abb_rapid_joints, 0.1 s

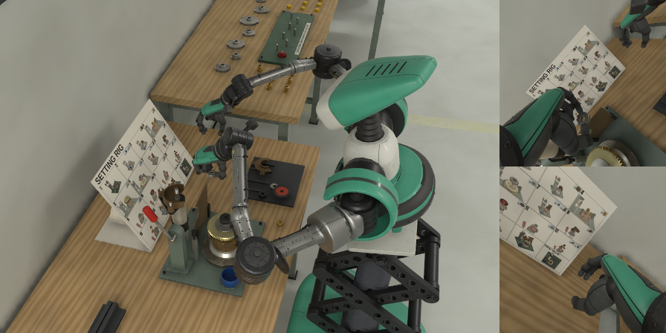R joints 104 56 -91 105 62 -67 55, 596 -200 152, 0 0 -100, 100 0 0, 41, tips 15 19 124, 24 75 125, 7 75 125, -10 40 66, -22 39 60. L joints 92 49 -63 122 65 -87 51, 497 97 236, 1 0 -100, -96 29 -1, 13, tips 17 -27 107, 17 -65 108, 6 -45 63, -10 -42 56, -22 -42 51. Torso joints 184. Base. Camera 88 1183 1321, 19 -71 -67, -96 -27 1
T_ROB_R: MoveAbsJ [103.8,55.7,-91.0,105.3,61.7,-67.3,55.5], vmax, fine, tool0;
T_ROB_R: g_MoveTo 40.7;
T_ROB_R: Set_thumb [15.1,19.1,124.3];
T_ROB_R: Set_index [24.1,74.8,125.3];
T_ROB_R: Set_middle [6.6,74.8,125.3];
T_ROB_R: Set_ring [-9.9,40.0,66.1];
T_ROB_R: Set_little [-21.5,39.2,59.6];
T_ROB_L: MoveAbsJ [92.4,49.1,-63.2,121.7,65.3,-87.2,50.8], vmax, fine, tool0;
T_ROB_L: g_MoveTo 13.0;
T_ROB_L: Set_thumb [17.1,-26.8,107.0];
T_ROB_L: Set_index [17.4,-64.9,108.3];
T_ROB_L: Set_middle [6.1,-44.8,62.9];
T_ROB_L: Set_ring [-10.0,-42.3,56.1];
T_ROB_L: Set_little [-21.9,-41.8,50.7];
Set_torso [184.2];
Set_base [0.0,0.0,0.0];

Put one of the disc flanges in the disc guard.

T_ROB_R: MoveAbsJ [103.8,55.7,-91.0,105.2,61.7,-67.3,55.5], vmax, fine, tool0;
T_ROB_R: g_MoveTo 40.6;
T_ROB_R: Set_thumb [14.5,18.6,124.5];
T_ROB_R: Set_index [24.0,75.6,125.3];
T_ROB_R: Set_middle [6.6,75.4,125.2];
T_ROB_R: Set_ring [-9.9,40.1,65.9];
T_ROB_R: Set_little [-21.1,39.2,59.3];
T_ROB_L: MoveAbsJ [93.6,54.2,-58.5,116.6,73.0,-86.2,38.5], vmax, fine, tool0;
T_ROB_L: g_MoveTo 0.0;
T_ROB_L: Set_thumb [16.9,-30.2,104.9];
T_ROB_L: Set_index [18.4,-58.9,105.4];
T_ROB_L: Set_middle [6.1,-44.9,62.9];
T_ROB_L: Set_ring [-10.5,-41.8,56.7];
T_ROB_L: Set_little [-21.6,-41.8,50.5];
